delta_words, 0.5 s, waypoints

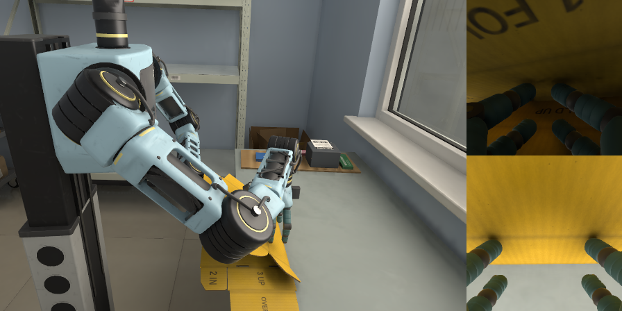R 128 494 697, 0 100 0, -2 0 100, 70, tips 18 -44 131, 19 42 131, -19 43 131, -19 -43 131. L 50 521 721, 74 60 -31, 39 0 92, 12, tips 19 13 131, 19 -15 131, -19 -15 131, -19 15 131. Base. Camera 1331, 1 38 92, 100 -3 0

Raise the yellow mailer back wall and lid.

R left 40 up 109 near 2 tipaway 0 open 6t501499499i500503500m500503500r500497500 L down 13 away 1 tipleft 1 open 28t503510502i500481504m500501499r500499499 B500500500
